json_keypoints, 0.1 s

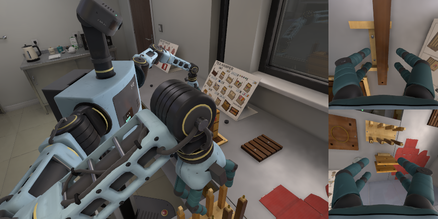R 412 -298 405, 19 15 -97, 64 73 24, 59, tips 18 -38 131, 19 38 131, -19 38 131, -19 -38 131. L 282 674 67, 0 0 -100, 76 65 0, 53, tips 19 35 131, 19 -35 131, -19 -36 131, -19 35 131. Base. Camera 403 -534 753, -23 81 -54, 97 22 -9
{"right": {"points": [388.3, -316.1, 520.8, 386.3, -326.8, 394.9, 437.2, -269.0, 414.2], "thumb": [18.4, -37.7, 130.7], "index": [18.6, 37.9, 130.9], "middle": [-18.6, 37.7, 131.0], "ring": [-18.6, -37.7, 130.8]}, "left": {"points": [282.1, 674.2, 187.0, 309.7, 697.9, 66.9, 253.7, 650.5, 67.1], "thumb": [18.9, 34.9, 130.6], "index": [18.6, -34.7, 130.6], "middle": [-18.6, -35.5, 130.8], "ring": [-18.6, 34.9, 130.9]}, "base": [0.0, 0.0, 0.000]}

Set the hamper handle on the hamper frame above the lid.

{"right": {"points": [388.3, -316.3, 520.8, 386.2, -326.8, 394.9, 437.1, -269.0, 414.2], "thumb": [18.4, -37.3, 130.8], "index": [18.6, 38.4, 130.9], "middle": [-18.6, 37.8, 131.0], "ring": [-18.6, -38.0, 130.9]}, "left": {"points": [283.6, 671.8, 187.1, 311.5, 695.7, 67.0, 255.0, 647.9, 67.2], "thumb": [18.9, 35.1, 130.6], "index": [18.6, -35.2, 130.5], "middle": [-18.6, -36.1, 130.8], "ring": [-18.6, 35.2, 130.9]}, "base": [0.1, -0.1, 0.000]}
